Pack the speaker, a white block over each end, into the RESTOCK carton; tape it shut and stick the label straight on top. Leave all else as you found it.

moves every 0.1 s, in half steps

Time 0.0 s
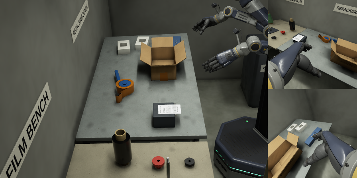C534 R588729749427564476477510597096t515488623i521606624m504606625r487607622l472604602e682705677 L590729642453568557579504561096t515512623i521394624m504394625r487393622l472396602e707730621

R502500501 L502500501
B500497498
B500488493
B499476486
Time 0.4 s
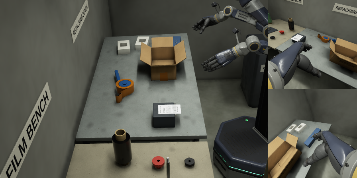C534 R588729752426564478479510597096t515488623i521606624m504606625r487607622l472604602e682705679 L589729645454567558580504559096t515512623i521394624m504394625r487393622l472396602e706729623

B498463479
B497453473
B497446469
B497440466
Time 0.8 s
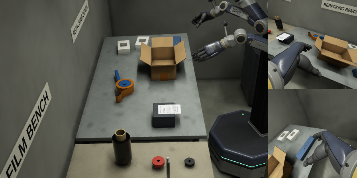C534 R588730782425564483487510599096t515488623i521606624m504606625r487607622l472604602e676706697 L580729675459568561585504552096t515512623i521394624m504394625r487393622l472396602e696730640

B496437464
B496436463
B496438463
B496441465
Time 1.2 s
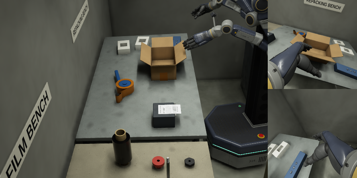C534 R593729818424564492498510599096t515488623i521606624m504606625r487607622l472604602e671705724 L573729713466568565590504542096t515512623i521394624m504394625r487393622l472396602e684729665

B497447469
L502498497 B498454474
B498464480
B499476486
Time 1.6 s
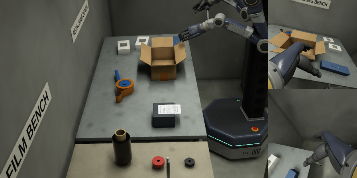C534 R598730843423564497505511599096t515488623i521606624m504606625r487607622l472604602e669705745 L571729739471568567593504536096t515512623i521394624m504394625r487393622l472396602e677730685

B500488493
hold
hold
hold
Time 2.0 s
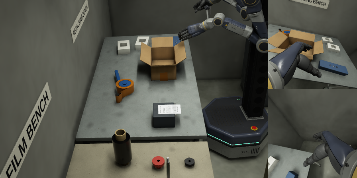C534 R599729843423564498506510599096t515488623i521606624m504606625r487607622l472604602e669705748 L570729740471567568593504535096t515512623i521394624m504394625r487393622l472396602e676729688

hold
hold
R480504493500492497500 L491492491496498502500
R458506480500486493500 L481484472491498506500
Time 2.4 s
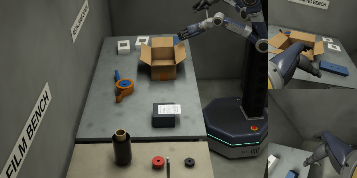C534 R596730843424565495502510599096t515488623i521606624m504606625r487607622l472604602e668706748 L569728739470569566593506536096t515512623i521394624m504394625r487393622l472396602e675730688

R440508470502478487500 L471478458487496508500
R428510464502474484500 L466476451485496511500
R420512461503470482500 L461472448484496513500
R418514459506468482500 L460470445482494512500
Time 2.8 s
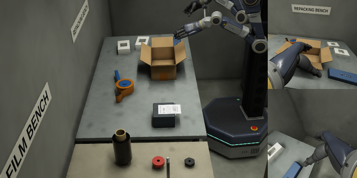C534 R580733834435574482484509598096t515488623i521606624m504606625r487607622l472604602e665715756 L561723728463573557591518537096t515512623i521394624m504394625r487393622l472396602e670732692

R420514461506466482500 L462470443480494511500
R420514461506466482500 L461470441479494512500
R421514463507468483500e465554598 L460470442479494512500
R422512465508468486500e463548608 L462470443480494511500
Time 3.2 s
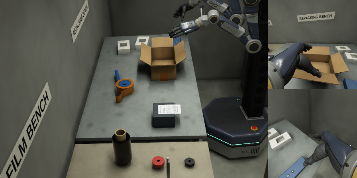C534 R563737825452583473461508592096t515488623i521606624m504606625r487607622l472604602e659728776 L552716714454577544588531537096t515512623i521394624m504394625r487393622l472396602e661734696

R424512466509466487500 L463468442480496511500
R425514467510466485500 L464468440479494512500
R429514469510466485500 L464468443481494513500
R429514472512468486500 L466470444480494511500
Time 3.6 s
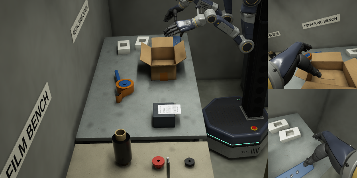C534 R547740818469590469440506580096t515488623i521606624m504606625r487607622l472604602e648734806 L543710701446579530583544534096t515512623i521394624m504394625r487393622l472396602e651734699

R430512475514468488500 L464470443480494511500
R429512476515466489500 L464472443480494511500
R427512478514466490500e419462583 L466470441480494511500
R426512480516468492500 L468470441480496511500
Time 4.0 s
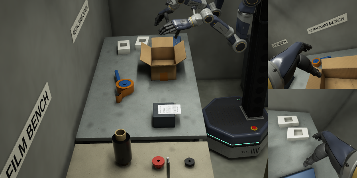C534 R532744813485596475423505563096t515488623i521606624m504606625r487607622l472604602e631728829 L534703688439578516578555530096t515512623i521394624m504394625r487393622l472396602e640734701

R425512481516468492500 L469470444477496511500
R425512481516466494500 L468470445477494511500
R424512483516466494500 L469470444480494511500
R424512483518468496500 L470472445480494511500
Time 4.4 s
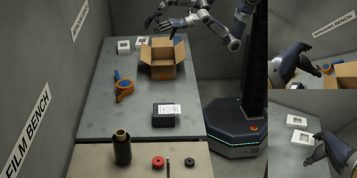C534 R515748809497599485410504543096t515488623i521606624m504606625r487607622l472604602e614719836 L527697675433575501573565523096t515512623i521394624m504394625r487393622l472396602e631732700

R423512485518468498500e428450505 L470472445479494509500
R424514486517468500500 L471472448480494508500
R434520490516470499500 L477474457481496509500
R447528492514472500500 L481480467483496507500
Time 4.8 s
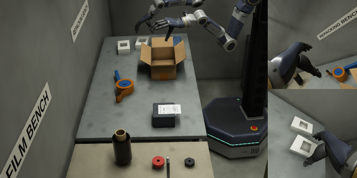C534 R500752807501600498402502521096t515488623i521606624m504606625r487607622l472604602e599708835 L520692664429570488568572516096t515512623i521394624m504394625r487393622l472396602e624729698

R466538493 L490486476489496505500
R482542494503494502500 L496490485
R494528498 L500494493
R500510500
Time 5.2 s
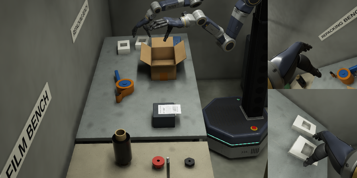C534 R495759807501600501401501516096t515488623i521606624m504606625r487607622l472604602e595707832 L519690661429568485567573514096t515512623i521394624m504394625r487393622l472396602e622728697

R503502500499500502500
hold
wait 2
R503496500
R504496498 L504498498
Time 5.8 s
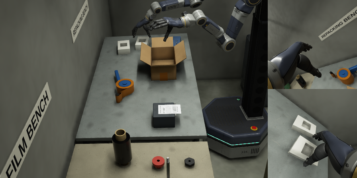C534 R496759806500600500401500516096t515488623i521606624m504606625r487607622l472604602e595707831 L519690661429568485567573514096t515512623i521394624m504394625r487393622l472396602e622728697

hold
hold
hold
R498498499
R497502498
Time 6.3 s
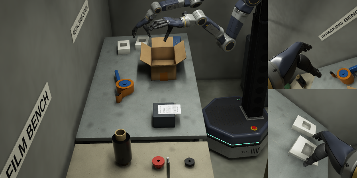C534 R495759806500600500401500516096t515488623i521606624m504606625r487607622l472604602e595707831 L519690661429568485567573514096t515512623i521394624m504394625r487393622l472396602e622728697

R498526499
R502552501
R503558500
R503544500
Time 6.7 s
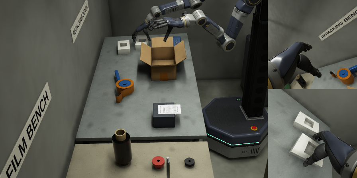C534 R495767806501600500401501516096t515488623i521606624m504606625r487607622l472604602e595709829 L519690661429568485567573514096t515512623i521394624m504394625r487393622l472396602e622728697

R503526500
R503512500
hold
hold
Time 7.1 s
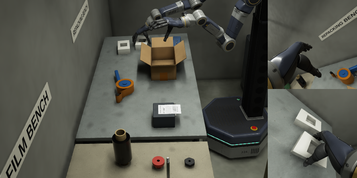C534 R495772806500600500401500516096t515488623i521606624m504606625r487607622l472604602e595709827 L519690661429568485567573514096t515512623i521394624m504394625r487393622l472396602e622728697

Rt500504501i500496501m500496500r500496500l500497502
Rt500512501i500488501m500488500r500488500l500491505
Rt500511501i500487501m500488500r500488500
Rt500509500m500488500r500488500l501491504
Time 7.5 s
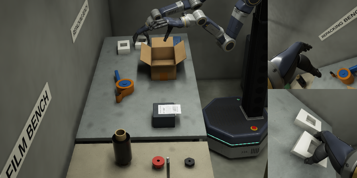C534 R495772806500600500401500516085t515495624i521595625m504596625r487596622l472596607e595709827 L519690661429568485567573514096t515512623i521394624m504394625r487393622l472396602e622728697

Rt500504501i500501500m500503500r500499500l501498501
Rt500511502i500499501m500503500r500499500l500501500
Rt499517503i500496502m500501500
Rt498515502i500494502m500498500
